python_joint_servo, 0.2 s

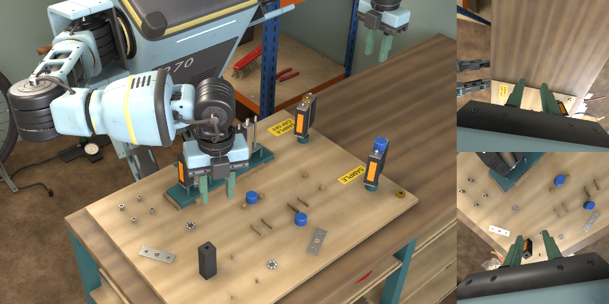R joints 132 45 -93 97 100 -95 -104, 530 -244 987, -1 1 -100, 41 91 0, 38. L joints 154 60 -106 114 112 -97 -36, 436 299 1058, 0 0 -100, 100 1 0, 32. Torso joints 380. Base. Camera 1187 -723 1762, -61 47 -64, 61 79 0
right.servo_j([2.295, 0.789, -1.625, 1.692, 1.744, -1.651, -1.811])
right.gripper.move(0.038)
left.servo_j([2.695, 1.041, -1.842, 1.981, 1.959, -1.696, -0.634])
left.gripper.move(0.032)
torso.move(0.380)
base.move(0.000, 0.000, 0.000)

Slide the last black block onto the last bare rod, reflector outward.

right.servo_j([2.269, 0.794, -1.644, 1.527, 1.703, -1.643, -2.271])
left.servo_j([2.693, 1.041, -1.844, 1.983, 1.958, -1.693, -0.634])
torso.move(0.381)
